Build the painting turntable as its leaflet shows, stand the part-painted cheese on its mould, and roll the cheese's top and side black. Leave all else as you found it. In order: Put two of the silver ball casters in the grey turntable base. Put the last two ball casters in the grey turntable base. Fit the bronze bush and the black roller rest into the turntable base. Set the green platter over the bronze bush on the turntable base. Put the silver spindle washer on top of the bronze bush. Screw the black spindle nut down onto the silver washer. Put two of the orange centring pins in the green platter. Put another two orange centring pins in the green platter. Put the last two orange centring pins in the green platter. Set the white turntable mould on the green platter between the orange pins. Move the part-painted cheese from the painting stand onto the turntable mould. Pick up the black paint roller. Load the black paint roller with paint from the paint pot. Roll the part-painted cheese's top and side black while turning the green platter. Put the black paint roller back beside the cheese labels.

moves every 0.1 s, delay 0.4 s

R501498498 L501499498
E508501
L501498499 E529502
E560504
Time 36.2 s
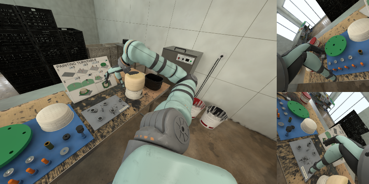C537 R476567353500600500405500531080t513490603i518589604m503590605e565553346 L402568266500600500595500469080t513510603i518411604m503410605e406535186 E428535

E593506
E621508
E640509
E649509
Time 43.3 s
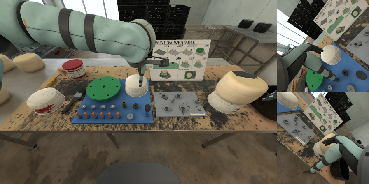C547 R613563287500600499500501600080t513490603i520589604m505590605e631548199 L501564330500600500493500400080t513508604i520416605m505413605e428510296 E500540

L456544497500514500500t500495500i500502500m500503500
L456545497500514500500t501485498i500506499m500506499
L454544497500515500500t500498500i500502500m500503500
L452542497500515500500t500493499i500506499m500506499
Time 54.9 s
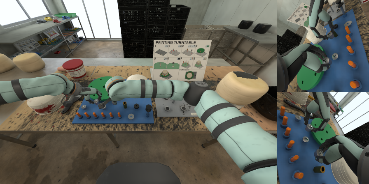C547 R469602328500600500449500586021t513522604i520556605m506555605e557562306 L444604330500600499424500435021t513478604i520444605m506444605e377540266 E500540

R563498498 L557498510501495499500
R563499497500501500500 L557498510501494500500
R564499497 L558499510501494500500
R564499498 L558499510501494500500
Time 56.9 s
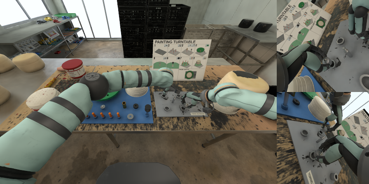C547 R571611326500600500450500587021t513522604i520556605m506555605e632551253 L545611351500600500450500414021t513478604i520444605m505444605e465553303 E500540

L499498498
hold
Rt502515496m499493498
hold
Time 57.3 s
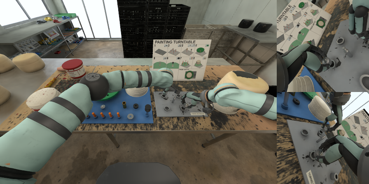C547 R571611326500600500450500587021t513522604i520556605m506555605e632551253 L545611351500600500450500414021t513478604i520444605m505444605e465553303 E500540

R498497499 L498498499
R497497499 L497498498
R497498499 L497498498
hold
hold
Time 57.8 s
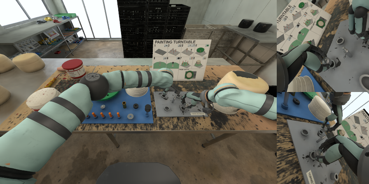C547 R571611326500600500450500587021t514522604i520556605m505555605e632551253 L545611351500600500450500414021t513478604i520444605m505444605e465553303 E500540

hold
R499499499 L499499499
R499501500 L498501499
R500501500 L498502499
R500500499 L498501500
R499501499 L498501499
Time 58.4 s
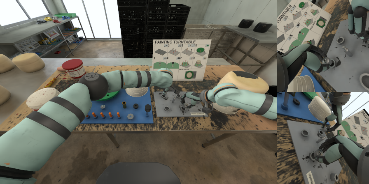C547 R570611326500600500450500587021t514522604i520556605m505555605e632551254 L545611351500600500450500414021t513478604i520444605m505444605e464553303 E500540

R499503499 L499503498
R499503499 L499503499
R499503499 L499503499
R499503499 L498503499
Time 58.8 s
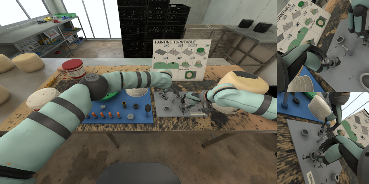C547 R570612326500600500450500587021t514522604i520556605m505555605e632552254 L545612351500600500450500414021t513478604i520444605m505444605e464554303 E500540

R499504498 L498503499
R498504498t500515496 L499503499
R498503499 L499504498
R499503499 L498504498
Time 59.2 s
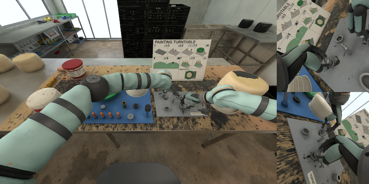C547 R570614326500600500450500587021t514522604i520556605m505555605e631554254 L545614351500600500450500414021t513478604i520444605m505444605e465555303 E500540

R499502499 L498503498
R499500499
R499499498 Lt499486497
hold
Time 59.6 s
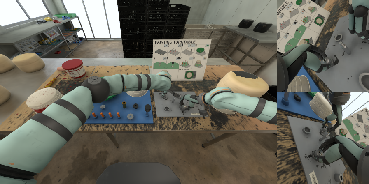C547 R570616326500600500450500587021t513522604i520556605m505555605e631555255 L545616351500600500450500414021t513478604i520444605m505444605e465556303 E500540

hold
hold
hold
hold
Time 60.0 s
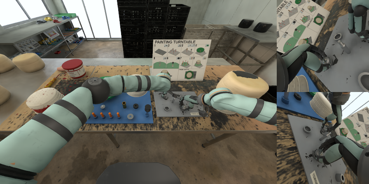C547 R570618326500600500450500587021t513522604i520556605m505555605e631556254 L544618351500600500450500414021t512478604i520444605m505444604e465557303 E500540

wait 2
Rt500507499i499496499m500496499 L498499499500499500500t500493498i499504499m500504499
R499498499500501500500t500501500i500499500m500499500 Lt500501500i500501500m500501500
R499498499500502500500t500499500i500501500m500501500 L498499499500499500500i500499500m500499500
R499498499500502500500t500499500i500502500m500502500 L499499499500498500500t500501500i500498500m500498500
R499499499500502500500t500498500i500502500m500502500 L499499498t500502500i500498500m500498500
R499498499t500498500i500503500m500503500 L499497498500499500500t500503500i500497500m500497500
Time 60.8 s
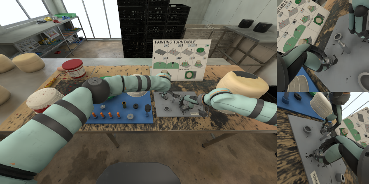C547 R570618326500600500450500587021t513522604i520556605m505555605e631556254 L545618351500600500450500413021t512478604i520444605m505444605e465557303 E500540

R499492499t500493500i500506500m500507500 L499492499500499500500t500507500i500493500m500494500
R498485499t500495500i500506500 L498487499t500506500i500494500
R495480499 L491483497i500497500
R491475499 L484482495
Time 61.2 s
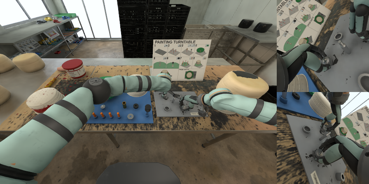C547 R570618326500600500453500588025t513519604i520558605m505557606e631556254 L545618351500600500452500412025t512480604i520441605m505442605e466557302 E500540

R485467499500499500500 L474480494
R478462499500498500500 L464477493
R464464499500497500500 L454475491
R450470499500496500500 L446474489e446478502
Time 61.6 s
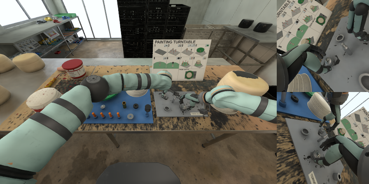C547 R570613326500600500453500588037t513514604i520564605m505564606e631553255 L543613351500600500453500412037t512486604i520435605m505436605e463554303 E500540

R441482500500495500500 L441477488e443479497
R436493500500495500500 L438483488e442484491
R435498500500495500500 L437490488
R435498499500494500500 L437495487
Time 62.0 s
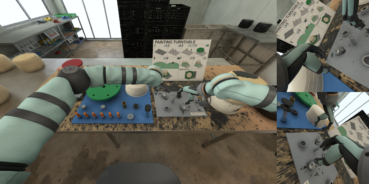C547 R560598326500600500451500587038t513514604i520564605m505564606e629550261 L529604348500600500453501412037t512486604i520436605m505436605e446548307 E500540

R435499498500494500500 L437498487
R435498499501495501500 L436499487
R435498499501495501500 L436499487
R436498499501495501500 L437499487
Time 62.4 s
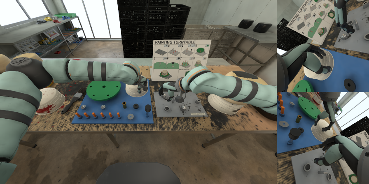C547 R533594327500600500445501583038t513514604i520564605m505564606e615556282 L503598343501600501453501412037t512486604i520436605m505436605e420540303 E500540

R436499500501494501500 L437499487
R437499500500494501500 L437500487
R437498499500495501500 L438503487
R437500499501495501500 L439506488
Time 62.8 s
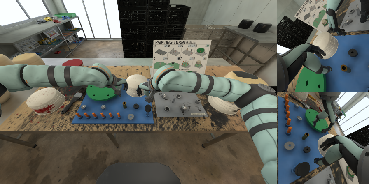C547 R505594327501600499438501578038t513514604i520564605m505564606e592559298 L476597338501600500453501412037t512486604i520436605m505436605e396539290 E500540

R440506500501495501500 L440509488
R445514501501495502500 L444511488
R458522501501496502500 L454511490
R473526500 L465511493
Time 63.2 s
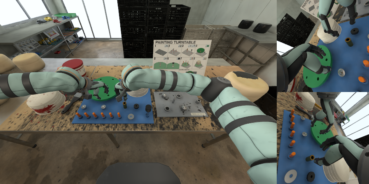C547 R473594327501600499431501572038t513514604i520564605m505564606e559559306 L445599332501600500453500412037t512486604i520436605m505436605e376536264 E500540

R487524501501499502500 L479513496
R496520501 L492514497
R500511500 L499508498
L500502499
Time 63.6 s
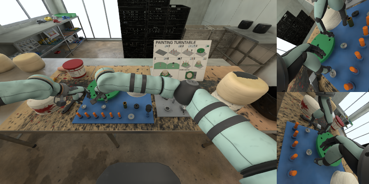C547 R453600328501600499426501568038t513514604i520564605m505564606e544562304 L425603329501600500453500412037t512486604i520436605m505436605e372534253 E500540

hold
R501498499500500500500
hold
L502498499
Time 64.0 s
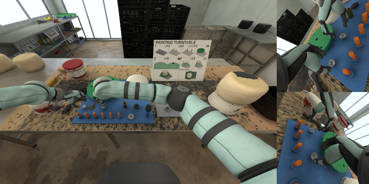C547 R448609328500600500426500567038t513514604i520564605m505564606e540567301 L418609328500600500453500412037t512486604i520436605m505436605e371535250 E500540

hold
hold
hold
hold
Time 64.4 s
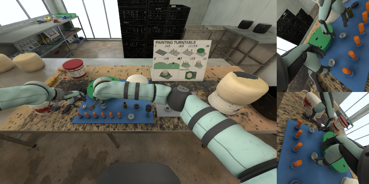C547 R448609328500600500426500567038t513514604i520564605m505564606e540567301 L418609328500600500453500412037t512486604i520436605m505436605e371535251 E500540

R502499499 L502498499
R503499499 L503498499
R503498499
R502498499
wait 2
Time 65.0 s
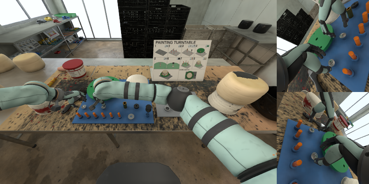C547 R449609328500600500426500567038t513514604i520564605m505564606e540567301 L418609328500600499453500412037t512486604i520436605m505436605e371535251 E500540

R501509499 L502509499
R501519499 L502519499
R501519499 L502519499e502508510
R501513500 L501514499e502504508
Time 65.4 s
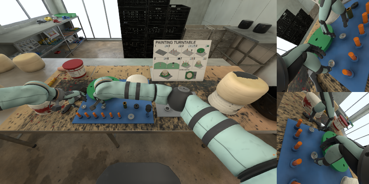C547 R449609328500600500426500567038t513514604i520564605m505564606e540567302 L419609328500600499453500412037t512486604i520436605m505436605e371535251 E500540

R501506499 L501506499
hold
hold
hold
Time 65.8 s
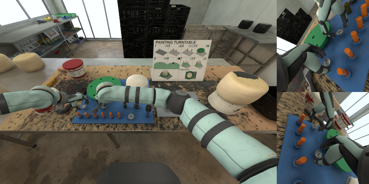C547 R449617328500600500426500567038t513514604i520564605m505564606e540571300 L419617328500600499453500412037t512486604i520436605m505436605e372538254 E500540

Rt500503500i500497500m500497500 L501499499500501500500t500497500i500503500m501502500
R501499499500499500500t500505500i500495500m500494500 Lt500495500i500505500m501504500
R501499499500498500500t500505500i500495500 L501498499500501500500t500495500
Rt500505500i500495500m500494500 L501498499500502500500t500495500i500505500m500504500
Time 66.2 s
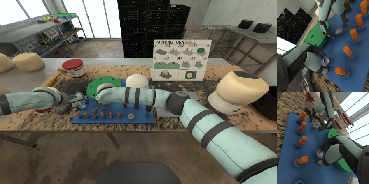C547 R449617328500600500426500567038t513514604i520564605m505564606e540571300 L419617328500600500453500412037t512486604i520436605m505436605e372538254 E500540

R502498499500498500500t500504500i500495500m500494500 Lt500496500i500505500m500504500
Rt500504500i500495500m500494500 L502498499501502500500t500496500i500505500m500504500
R501498499500499500500t500499500i500495500m500499499 Lt500496500i500505500m500504500
R501498499500498500500t500501500i500499500m500498499 L501499499500501500500t500501500i499500500m500504500
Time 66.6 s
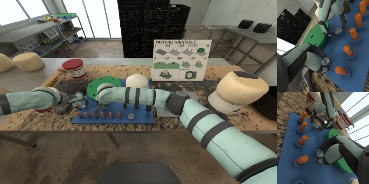C547 R449618328500600500425500566028t513518604i520560605m505559606e540572300 L419617328500600499451500413029t512482604i520440605m506439605e372538254 E500540

Rt500508498i499498499m500496498 L501499499500502500500t501497500i499502500m500501500
R502497499500499501500t501515497i499496499m500493498 L501497499t501490498i499505499m499503499
R503489499t501513497m500494498 L502489499t501483496i499508498m499505498
R505480500t501512497i499495499m500493498 L504479499t501483495i499508497m499506497
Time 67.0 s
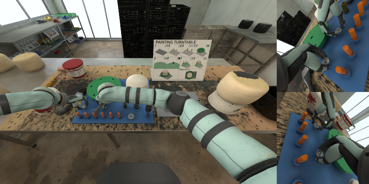C547 R449618328500600500423501564024t513519605i520555606m505556606e540571300 L419617328500600500449500414023t512480605i520444606m506443605e372538254 E500540

R512473501i499494498 L509470498t501483495i499510497m500508497
R522470502500502500500t500512497 L515464498
R537471506500504500500t500514496i499493498m500492497 L525457499
R550475509500504500500t500516496i499493498m500492497 L535454499
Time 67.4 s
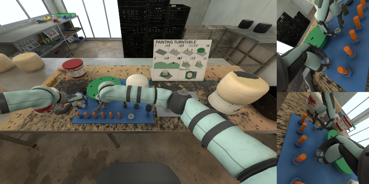C547 R450615328500600500422500563021t513521604i520556606m505555605e542571300 L419615328500600500448500415021t512478605i520445606m505444605e372537253 E500540

R556485510500504499500i499492498m500491497 L549466499
R558494510499505499500 L559483499
R558498510499505500500 L563493499
R557499510500505500500i499493498 L564497498500500500500e527505550
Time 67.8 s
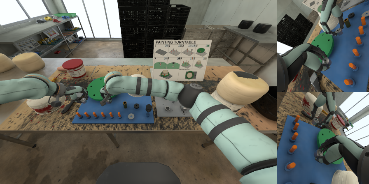C547 R465602331499600500425499566021t513521604i520555605m505555606e557565305 L430596328500600500448500415020t512478604i520445605m505444605e373532253 E500540

R557499510500505499500 L565498498500499500500e532504551
R558499510499505499500 L565498498e540504551
R558499510499505499500 L565498498e546504548
R557499510500505499500 L565498497e550502543
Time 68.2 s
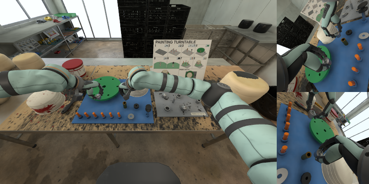C547 R486601335499600500429499571021t513521604i520555605m506554606e573564304 L452592327500600500448500415020t512478604i520445605m505444605e377533265 E500540

R557498510500505500500 L565498498e555501538
R558499509500505500500 L564498498
R558499509500505499500 L564498498500499499500
R556499510500505499500 L564499498
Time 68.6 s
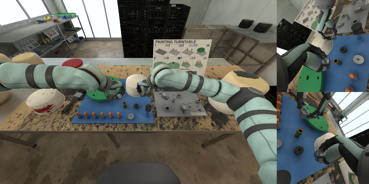C547 R511601340500600500435500576021t513521604i520555605m506554606e593564297 L480592327499600500449499414020t512478604i520445605m505444605e394534287 E500540

R555499510500506500500 L564499498
R554501510500505500500 L562501498
R551503509500505499500 L557512498
R546507508500505499500 L549524499
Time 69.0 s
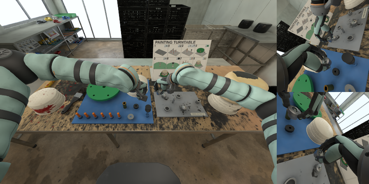C547 R536601345500600500441500580021t513521604i520555605m506554606e610562286 L509592327499600499449499414020t512478604i520445605m505444605e420534302 E500540

R536511506500504500500 L535530499
R527514505 L522530499
R517514503500501499500 L512526500501499499500
R509512501500501499500 L505520500
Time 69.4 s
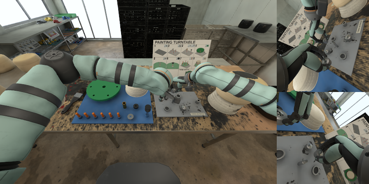C547 R559603349500600500447500585021t513521604i520555605m506554606e620559276 L535596326499600499449499414020t512478604i520445605m505444605e447537306 E500540

R503506499 L501511500
hold
hold
R498498499
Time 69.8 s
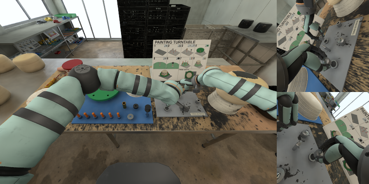C547 R570610351500600500450500586021t513521604i520555605m506554606e623560271 L545609326499600500450499413020t512478604i520445605m505444605e459546305 E500540

hold
R499498499
hold
Rt501517495
hold
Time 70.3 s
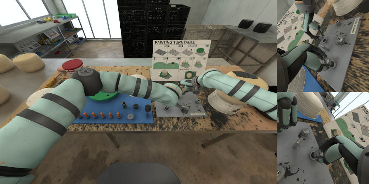C547 R571611351500600500450500587021t513521604i520555605m506554606e623561270 L545611326500600500450500413020t512478604i520445605m505444605e460549304 E500540

hold
R498498499 L498498498
R497498499 L497498499
L497499499
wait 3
R499499499 L499499499
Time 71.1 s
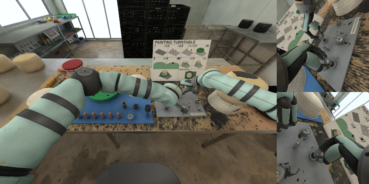C547 R570611351500600500450500587021t513521604i520555605m506555606e623561271 L545611326500600500450500413020t512478604i520445605m505444605e460549305 E500540

R499502500 L499501498
R499503500 L499501498
R499503499 L499501499
R499503498 L499502499
R499503498 L499503498
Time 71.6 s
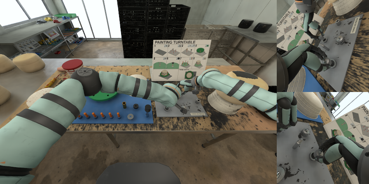C547 R570612352500600500450500587021t513521604i520555605m506555606e623561271 L545611326500600500450500413020t512478604i520445605m505444605e460549305 E500540

R499503499 L499503498
R499504499 L499503499
R499504499 L499503499
R499503499 L499504499
